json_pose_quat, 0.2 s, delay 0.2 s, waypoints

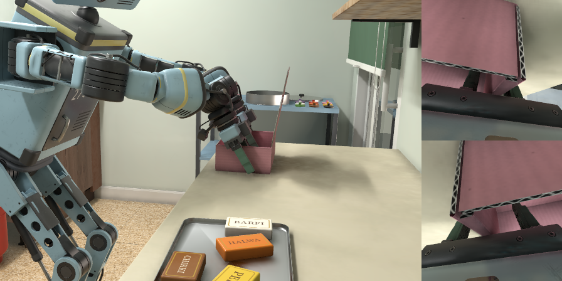R 671 -185 843, 52 1 -86, -2 100 1, 72. L 663 40 844, 52 1 -85, -1 100 1, 36. Base. Camera 799 -1396 1168, -19 96 -21, 98 20 2
{"right": {"position": [0.671, -0.185, 0.843], "rotation": [0.268, -0.007, 0.963, 0.005], "gripper": 0.072}, "left": {"position": [0.663, 0.040, 0.844], "rotation": [0.270, -0.003, 0.963, 0.003], "gripper": 0.036}, "base": [0.000, 0.000, 0.000]}

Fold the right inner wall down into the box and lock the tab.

{"right": {"position": [0.652, -0.189, 0.863], "rotation": [0.270, -0.007, 0.963, 0.004]}, "left": {"position": [0.644, 0.036, 0.864], "rotation": [0.270, -0.002, 0.963, 0.005]}}
